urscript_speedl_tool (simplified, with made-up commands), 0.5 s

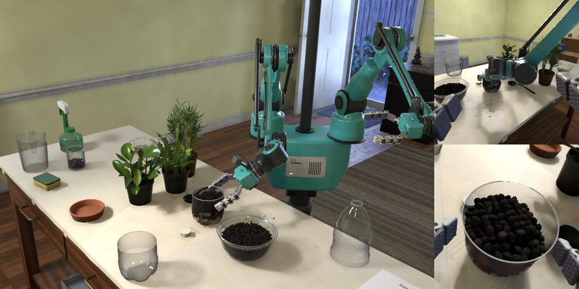R -5 752 1347, -81 57 -14, -18 0 98, 116. L 504 513 1406, -100 7 3, 1 -26 96, 116. Camera 833, 0 38 92, 100 -1 0

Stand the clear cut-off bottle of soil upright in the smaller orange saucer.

right: speedl(in_tool([-0.001, -0.001, 0.033, 0.00, 0.00, 0.00]), a=5)
right: rq_move(82)
left: speedl(in_tool([0.000, 0.001, -0.001, 0.00, 0.00, 0.00]), a=5)
left: rq_move(0)
